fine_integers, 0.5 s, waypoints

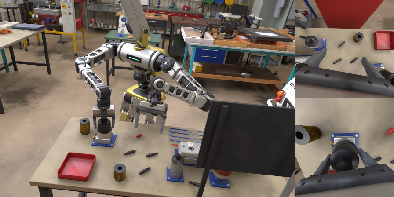R 438 82 100, 0 -1 -100, -72 70 0, 82. L 415 355 211, 41 15 -90, 34 -94 0, 110. Base. Camera 1097 807 822, -72 -50 -49, -60 80 7
43850,8235,9971,12198,-28941,90,8180,41452,35472,21062,-29406,-5174,-6812,11000,0,0,0

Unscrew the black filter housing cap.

43838,8253,9946,5667,-30880,83,8488,41436,35479,21071,-29391,-5159,-6852,11000,36,14,-4
